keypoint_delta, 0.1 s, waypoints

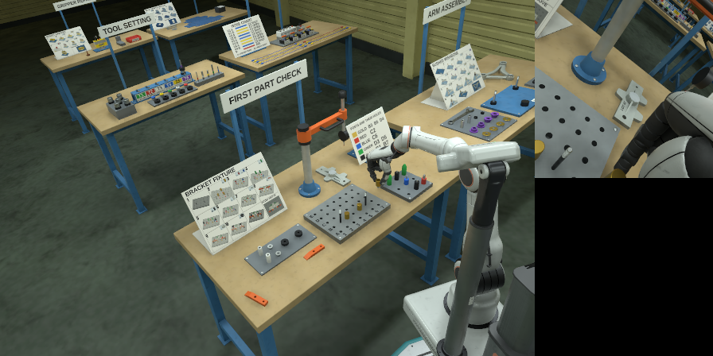R 344 1076 1415, 1 100 1, -61 0 79, 5, tips 21 46 176, 22 83 178, 10 62 92, -14 58 81, -31 59 73. Base. Camera 1211, -8 57 81, 99 14 0

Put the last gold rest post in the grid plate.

R473500497492500503498500496t503517495i503482493m500501498r500501500l500500500 B500500500
